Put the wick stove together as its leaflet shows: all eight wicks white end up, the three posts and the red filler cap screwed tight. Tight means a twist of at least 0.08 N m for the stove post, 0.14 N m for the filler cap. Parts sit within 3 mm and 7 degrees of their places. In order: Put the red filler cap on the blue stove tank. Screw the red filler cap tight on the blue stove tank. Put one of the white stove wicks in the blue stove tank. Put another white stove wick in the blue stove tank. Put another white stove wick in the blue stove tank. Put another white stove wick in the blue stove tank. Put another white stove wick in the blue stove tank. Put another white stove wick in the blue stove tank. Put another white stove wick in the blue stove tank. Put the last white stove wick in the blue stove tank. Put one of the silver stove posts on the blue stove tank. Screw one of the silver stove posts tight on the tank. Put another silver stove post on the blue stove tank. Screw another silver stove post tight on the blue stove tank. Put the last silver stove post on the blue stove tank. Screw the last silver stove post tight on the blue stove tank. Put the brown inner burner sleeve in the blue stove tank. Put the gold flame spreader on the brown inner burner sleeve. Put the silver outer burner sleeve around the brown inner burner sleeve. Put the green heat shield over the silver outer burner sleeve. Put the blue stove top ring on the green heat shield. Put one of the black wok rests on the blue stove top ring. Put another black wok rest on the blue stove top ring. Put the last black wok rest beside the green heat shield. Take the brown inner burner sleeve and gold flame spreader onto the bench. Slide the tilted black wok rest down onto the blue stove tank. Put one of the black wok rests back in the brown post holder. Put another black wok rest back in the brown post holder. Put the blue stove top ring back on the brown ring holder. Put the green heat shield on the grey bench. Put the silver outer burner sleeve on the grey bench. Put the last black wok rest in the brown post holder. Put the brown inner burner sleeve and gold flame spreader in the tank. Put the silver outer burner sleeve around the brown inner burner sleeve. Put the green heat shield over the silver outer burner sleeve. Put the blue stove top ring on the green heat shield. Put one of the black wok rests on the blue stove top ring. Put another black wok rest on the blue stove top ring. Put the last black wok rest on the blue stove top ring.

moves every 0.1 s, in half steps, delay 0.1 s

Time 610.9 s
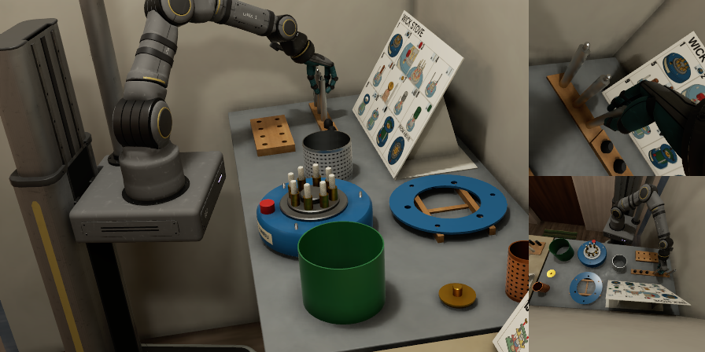C526 R524652679500600501592500539011t513526604i520549606m505552605e442575623

R502468498i499495498e489494496
R501450494m500494498
R502440487500498498500t500509498
R505446464t501510497i499494498
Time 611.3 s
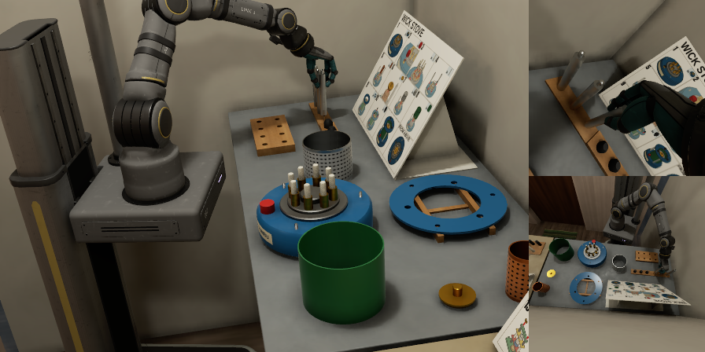C526 R524646679500600501592500539010t513527604i520548605m505552605e441574622

R508460439500498500500t501512497m500493497
R511472412500498502500t501514496i499494498
R514474395500496500500
R515472381500496500500t501513496i498494498m500492497
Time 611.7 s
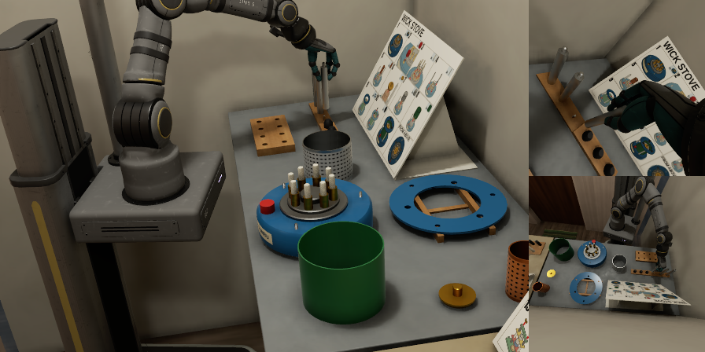C526 R525639668500600501592499540010t513527604i521548605m505552605e440569615

R514470375500494500500
R513468371
R513470371500494500500
R513470371
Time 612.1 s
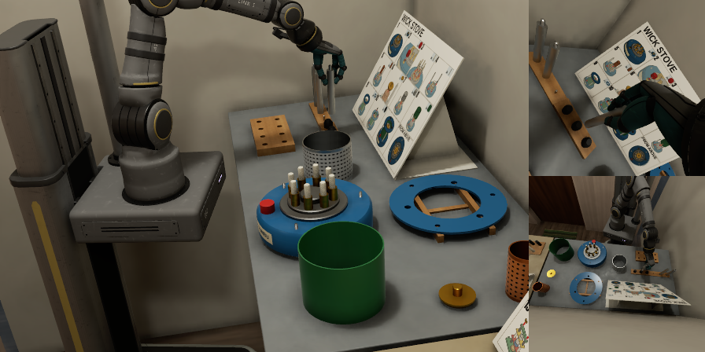C526 R528634646501600501590499543010t513527604i520548605m506552606e439563600

R515470371498496500500
R513474371498496502500
R513478369498494502500
R511486367500494500500
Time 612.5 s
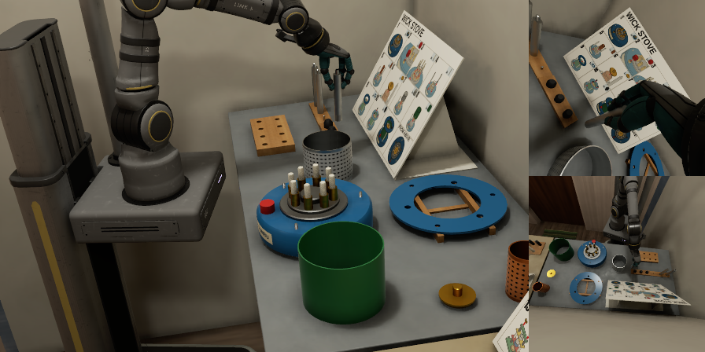C526 R530629624501600501589499545010t513527604i520548605m506552606e436560589

R511492367500494500500
R509498368
R509500368500496500500
R509502368500496500500
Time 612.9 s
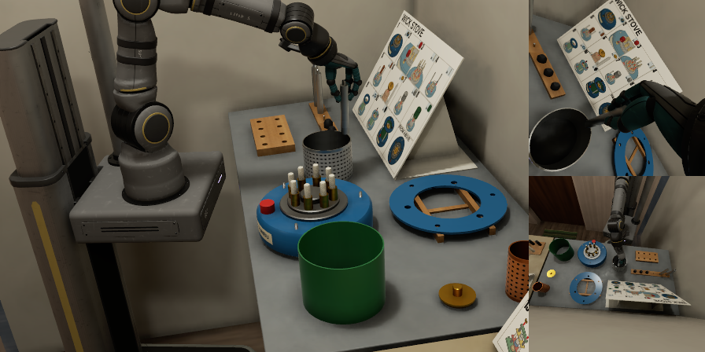C526 R531628600500600501588499548010t513527604i520548605m506552606e435559584

R509504368498494500500
R508506366498494500500e545510512
R507506368
R506506375500496500500
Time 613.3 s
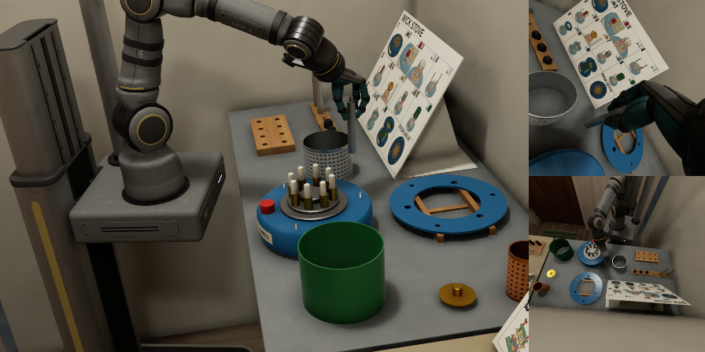C526 R533629577500600501586499551010t513527604i520548605m506552606e439560584

R504506383500496500500
R502508398500496500500
R502508416500496500500
R503512440t500512496m499491496
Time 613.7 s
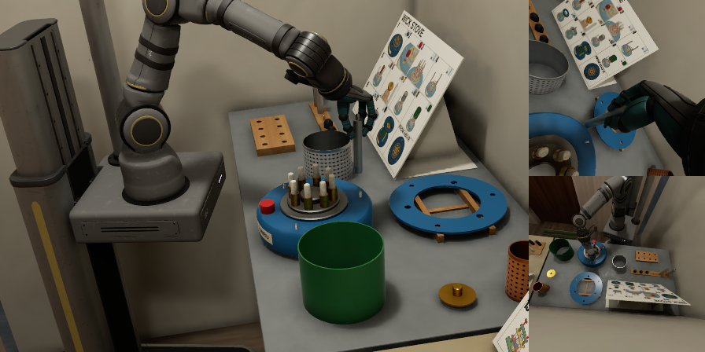C526 R534630557501600501585499553010t513527604i520548605m506552606e450563584

R503514463
R502514481
R500508492
hold
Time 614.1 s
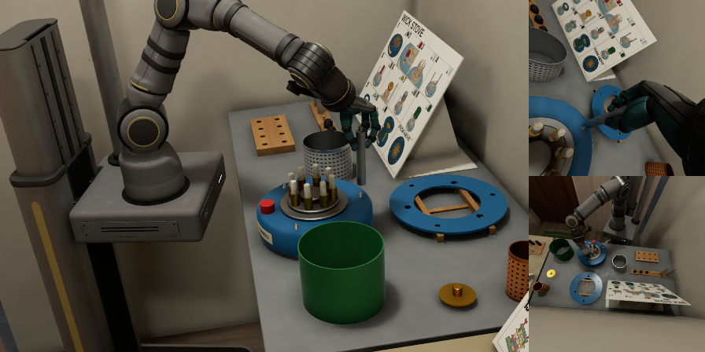C526 R534632551500600501584499554010t512527604i520548605m505551605e455566582

R499500496
hold
hold
hold
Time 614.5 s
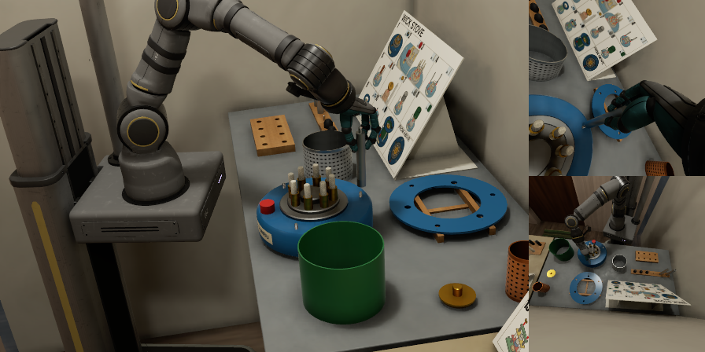C526 R534633550500600501584499554010t512527604i520548605m505551605e456566581

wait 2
R498498498
R496498499
R495504497
R498510498
R500518498
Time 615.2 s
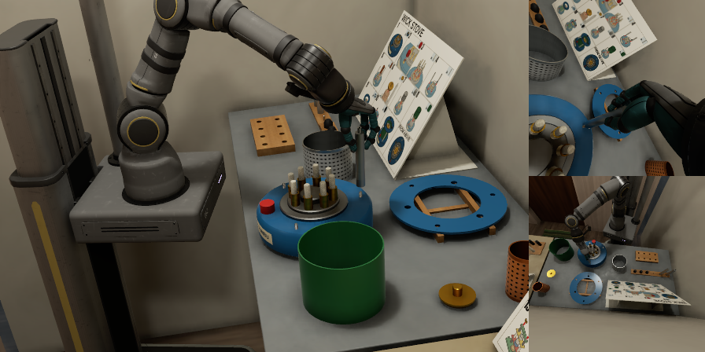C526 R533633550501600501584499554010t512527604i520548605m505551605e455566581

R500518500
R500518500
R500512500
R502508500
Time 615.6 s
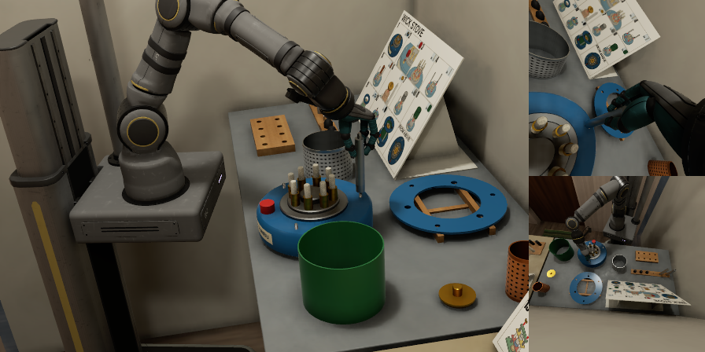C526 R533636550500600501584499554010t512527604i520548605m505551605e456566581

hold
hold
hold
hold
